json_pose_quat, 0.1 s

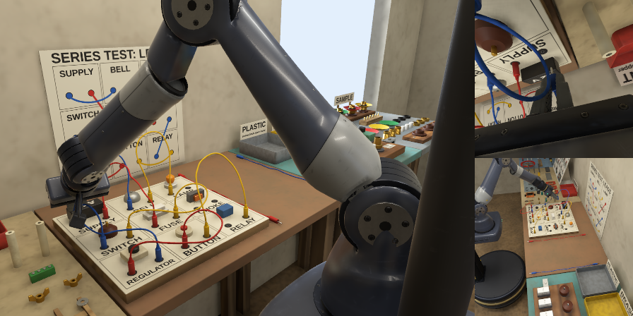R 645 222 93, 71 -10 -70, 15 99 1, 10. Base. Camera -123 463 467, 67 -65 -34, -70 -72 0
{"arm": {"position": [0.645, 0.222, 0.093], "rotation": [0.389, 0.074, 0.918, -0.023], "gripper": 0.010}, "base": [0.000, 0.000, 0.000]}

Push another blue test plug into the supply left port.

{"arm": {"position": [0.650, 0.214, 0.070], "rotation": [0.377, 0.081, 0.922, -0.028], "gripper": 0.000}}
